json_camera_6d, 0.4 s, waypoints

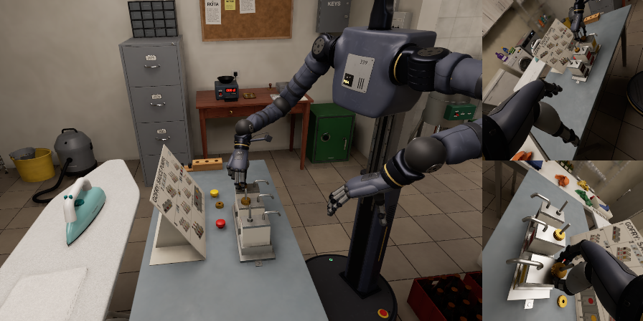R 5 93 1250, 3 89 46, -27 45 -85, 31, tips 15 24 124, 24 70 125, 7 69 125, -10 41 56, -22 42 51. L 288 132 777, 2 89 46, 86 22 -46, 96, tips 15 12 123, 21 -106 124, 4 -106 125, -13 -107 122, -28 -104 102. Base. Camera 807, -2 -89 -46
{"right": {"position": [0.005, 0.093, 1.250], "rotation": [0.964, 0.099, -0.248, -0.265, 0.449, -0.853], "gripper": 0.031, "thumb": [0.015, 0.024, 0.124], "index": [0.024, 0.070, 0.125], "middle": [0.007, 0.069, 0.125], "ring": [-0.010, 0.041, 0.056], "little": [-0.022, 0.042, 0.051]}, "left": {"position": [0.288, 0.132, 0.777], "rotation": [0.509, -0.406, 0.759, 0.860, 0.219, -0.460], "gripper": 0.096, "thumb": [0.015, 0.012, 0.123], "index": [0.021, -0.106, 0.124], "middle": [0.004, -0.106, 0.125], "ring": [-0.013, -0.107, 0.122], "little": [-0.028, -0.104, 0.102]}, "base": [0.000, 0.000, 0.000]}

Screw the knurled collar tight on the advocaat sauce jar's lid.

{"right": {"position": [0.004, 0.093, 1.250], "rotation": [0.948, -0.167, 0.271, 0.317, 0.433, -0.844], "gripper": 0.039, "thumb": [0.015, 0.020, 0.124], "index": [0.024, 0.073, 0.126], "middle": [0.007, 0.074, 0.125], "ring": [-0.010, 0.040, 0.062], "little": [-0.021, 0.039, 0.057]}, "left": {"position": [0.288, 0.132, 0.777], "rotation": [0.502, -0.408, 0.763, 0.865, 0.216, -0.454], "gripper": 0.096, "thumb": [0.015, 0.012, 0.123], "index": [0.021, -0.106, 0.124], "middle": [0.004, -0.106, 0.125], "ring": [-0.013, -0.107, 0.122], "little": [-0.028, -0.104, 0.102]}, "base": [-0.001, 0.000, 0.000]}
